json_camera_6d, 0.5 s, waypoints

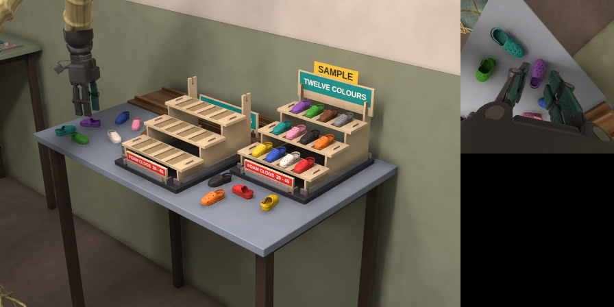R -438 -142 2027, 2 90 43, 29 -42 86, 39. Base. Camera 793, -2 -90 -43
{"arm": {"position": [-0.438, -0.142, 2.027], "rotation": [-0.957, -0.110, 0.270, 0.291, -0.416, 0.861], "gripper": 0.039}, "base": [0.000, 0.000, 0.000]}

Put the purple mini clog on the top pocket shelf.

{"arm": {"position": [-0.434, -0.109, 2.043], "rotation": [-0.955, -0.111, 0.273, 0.295, -0.416, 0.860], "gripper": 0.039}, "base": [0.000, 0.000, 0.000]}
